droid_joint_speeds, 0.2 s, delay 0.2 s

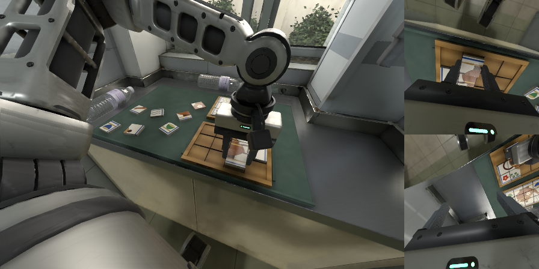R joints 145 22 -113 80 -41 101 -127, 399 -99 261, 0 0 -100, 0 100 0, 110. L joints 129 32 -113 123 117 -73 94, 326 94 46, 0 0 -100, -24 97 0, 46. Torso joints 220. Base. Head 34 42. Camera 109 47 300, 61 42 -67, 56 -83 0

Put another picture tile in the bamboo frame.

[0.00, 0.00, 0.00, 0.00, 0.00, 0.00, 0.00, 0.00, -0.05, -0.01, -0.04, 0.06, -0.08, 0.07, 0.06, 0.64, 0.000, 0.000, 0.000, 0.00, 0.00, 0.00]
